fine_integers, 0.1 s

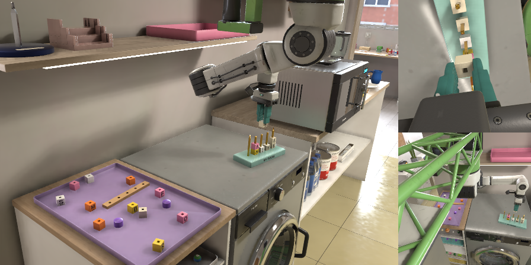R 630 -313 170, 0 0 -100, -99 11 0, 23. Base. Camera -88 896 624, 62 -70 -35, -74 -67 3
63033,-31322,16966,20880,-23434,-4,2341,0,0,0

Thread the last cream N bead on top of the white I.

62979,-31241,16696,20843,-23495,-67,1442,4,-1,2
